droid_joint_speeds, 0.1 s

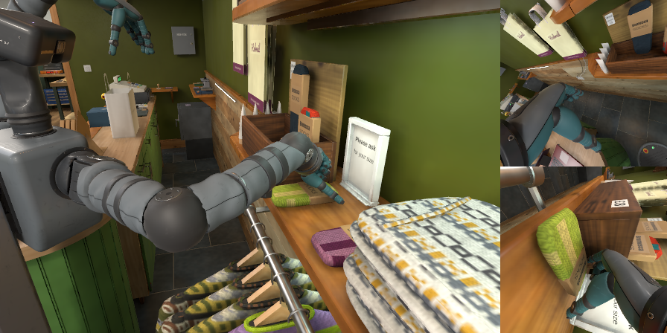R joints 69 108 -63 97 108 -41 -72, 417 -526 24, 50 -51 -70, 72 69 1, 72, tips 15 -12 123, 14 107 123, 6 43 74, -10 40 66, -21 39 60. L joints 163 5 -97 55 122 -107 52, 325 -9 337, 0 0 -100, -100 0 0, 96, tips 15 12 123, 21 -106 124, 4 -106 125, -13 -107 122, -28 -104 102. Torso joints 849. Camera -223 -701 348, 79 48 -38, 52 -85 -1

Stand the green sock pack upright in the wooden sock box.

[0.02, -0.02, 0.20, -0.04, -0.03, -0.22, 0.06, 0.25, 0.000, 0.000, 0.000, 0.010, -0.001, 0.006, 0.000, 0.000, 0.000, 0.000, 0.000, 0.000, 0.000, 0.000, 0.000, 0.00, 0.01, 0.00, 0.01, 0.00, 0.00, 0.00, 0.00, 0.000, 0.000, 0.000, 0.000, 0.000, 0.000, 0.000, 0.000, 0.000, 0.000, 0.000, 0.000, 0.000, 0.000, 0.000, 0.000]
